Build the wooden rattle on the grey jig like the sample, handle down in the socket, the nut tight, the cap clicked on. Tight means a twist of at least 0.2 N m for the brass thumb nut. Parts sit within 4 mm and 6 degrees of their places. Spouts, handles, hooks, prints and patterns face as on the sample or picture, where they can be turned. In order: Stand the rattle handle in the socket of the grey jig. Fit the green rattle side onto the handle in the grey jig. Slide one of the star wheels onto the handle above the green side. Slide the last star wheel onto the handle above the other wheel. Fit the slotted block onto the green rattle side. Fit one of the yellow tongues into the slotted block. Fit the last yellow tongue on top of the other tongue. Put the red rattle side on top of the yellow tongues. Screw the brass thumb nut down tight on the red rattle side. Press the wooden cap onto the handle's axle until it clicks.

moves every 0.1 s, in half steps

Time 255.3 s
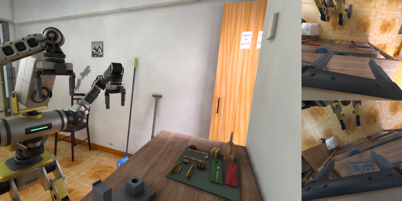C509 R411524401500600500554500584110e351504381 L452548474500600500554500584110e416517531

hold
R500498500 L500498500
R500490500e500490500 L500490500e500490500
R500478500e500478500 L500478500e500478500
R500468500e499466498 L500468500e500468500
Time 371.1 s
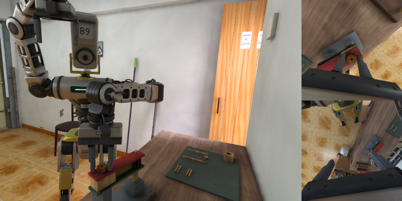C509 R416475396501600500599500516110e362455428 L469567352500600500403500476037e504516414

L500498500500390500500
L500500500500390500500
L500500500500388500500e501496502
L500500500500388500500
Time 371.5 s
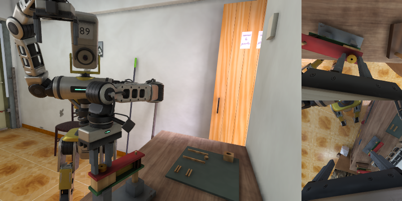C509 R416475396501600500599499516110e362455428 L469567352500600500453500412037e504516414

L500500500500390500500
L500500500500390500500e501496502
L500500500500390500500
L500500500500390500500
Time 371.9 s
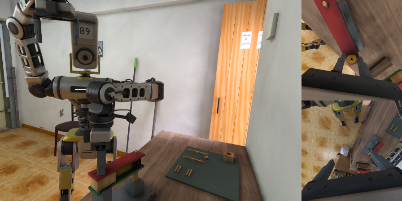C509 R416475396500600500599500516110e362455428 L469566351500600500534500406037e504515414

L500502500500388500500e501496502
L500500500500388500500
L500498500500390500500
L500500500500390500500e501496502
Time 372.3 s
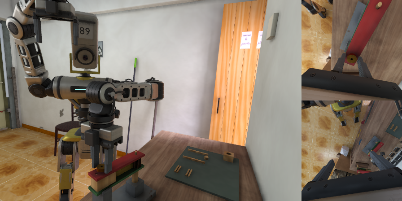C509 R416475396501600500599499516110e361455428 L469566351500600500593500463037e504515414

L500500500500390500500
L500500500500388500500e498490501
L500500500500388500500
L500498500498390501500
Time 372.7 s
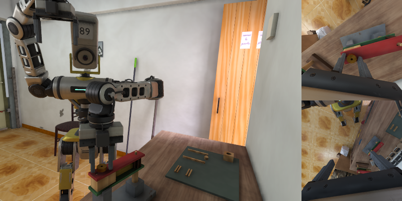C509 R416475396501600500599500516110e362455428 L469566351500600500589500545037e504513414

L500500500498390501500
L500502500500390500500e501498502
L500500500500390500500
L500500500500388500500e497492499
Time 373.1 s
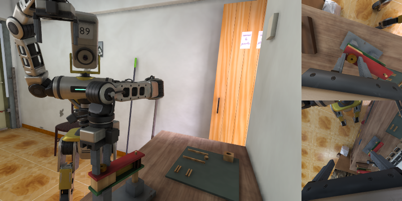C509 R416475396501600500599500516110e362455428 L469566351500600500526500597037e504513415

L500500500501388502500
L500500500500398500500
L500500500500436500500
hold
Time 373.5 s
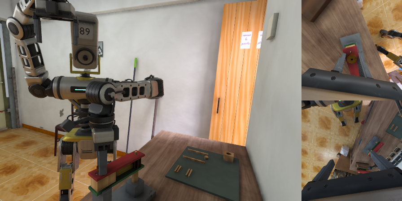C509 R416475396501600500599500516110e362455428 L469567352500600500458500591037e504513414

hold
hold
L500500500500502500480
L500500500500512500500
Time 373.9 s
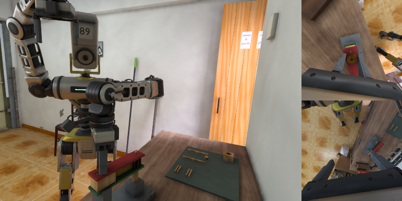C509 R416475396501600500599500516110e362455428 L469567352500600500457500590026e504513415

L500500500500552500500e501496502
L500500500500590500500
L500500500500606500500
L500500500500610500500
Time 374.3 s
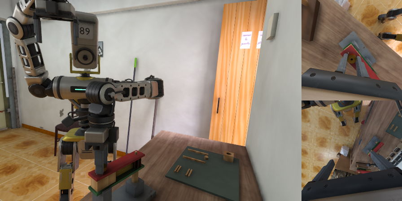C509 R416475396501600500599500516110e362455428 L469567352500600500513500599026e504513414

L500500500500612500500e500500500
L500500500500612500500
L500500500500610500500
L500500500500610500500
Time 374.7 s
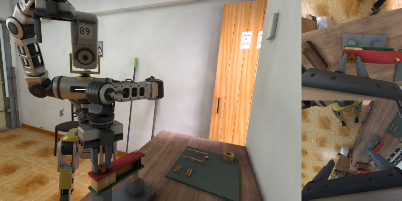C509 R416475396501600500599500516110e362455428 L469567352500600500583500556026e504514414

L500500500500610500500e500500500
L500500500500610500500
L500500500500612500500
L500500500500612500500e500500500
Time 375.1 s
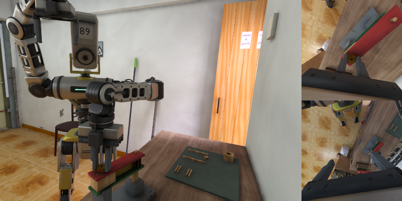C509 R416475396501600500599500516110e362455428 L469567352500600500597500476026e504515414

L500500500500610500500
L500500500500610500500
L500500500500610500500
L500500500500610500500e500498500
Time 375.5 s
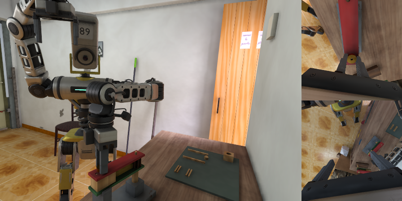C509 R416475396501600500599500516110e362455428 L469567352500600500547500412026e504516414

L500500500500612500500
L500500500500612500500
L500500500500610500500
L500500500500610500500e501498502
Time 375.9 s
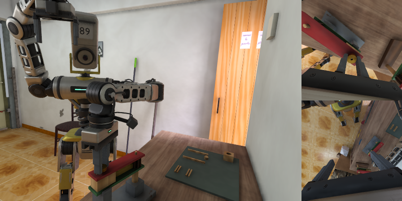C509 R416475396501600500599500516110e362455428 L469567352500600500465500406026e504516414

L500500500500610500500
L500500500500612500500
L500500500500612500500
L500500500500610500500e501496502
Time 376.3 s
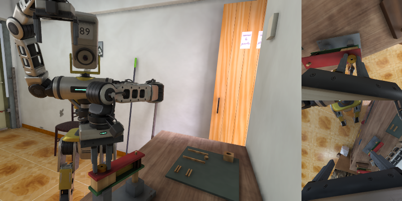C509 R416475396501600500599500516110e362455428 L469567352500600500407500463026e504517414

L500500500500610500500
L500500500500604500500
L500500500500564500500
L500500500500522500500
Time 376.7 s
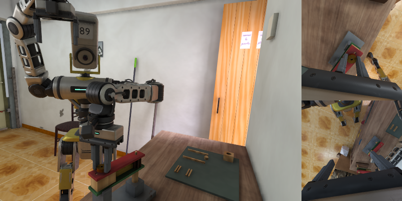C509 R416475396501600500599500516110e362455428 L469567352500600500405500531026e504517414

hold
hold
L500500500500496500511
L500500500500486500500
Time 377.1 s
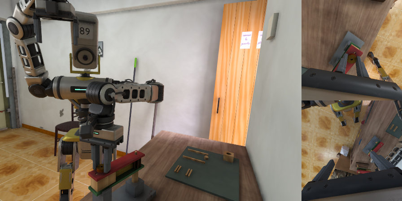C509 R416475396501600500599500516110e362455428 L469567352500600500405500530037e504517414

L500500500500450500500
L500500500500412500500e501492502
L500500500500394500500
L500498500500390500500
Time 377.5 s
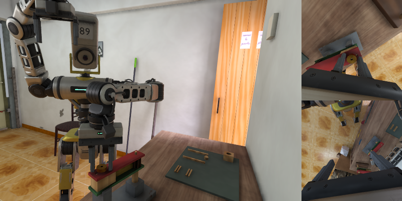C509 R416475396501600500599499516110e362455428 L469567351500600500406500466037e504516414

L500500500500388500500
L500500500500388500500e500496500
L500500500500390500500
L500500500500390500500
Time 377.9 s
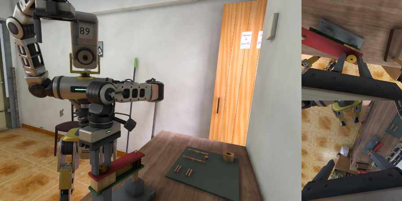C509 R416475396501600500599500516110e362455428 L469567351500600500463500407037e504516414

L500500500500388500500e501498502
L500500500500388500500
L500498500500390500500
L500500500500390500500e497492499
